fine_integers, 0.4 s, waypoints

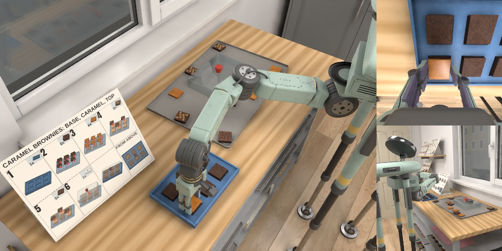R 560 524 47, 0 0 -100, -20 -98 0, 49. Base. Camera 340 1008 989, 29 -61 -74, -90 -43 0
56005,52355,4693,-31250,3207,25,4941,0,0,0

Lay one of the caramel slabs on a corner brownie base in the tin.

56006,52360,4701,-31248,3206,27,5957,5,1,0
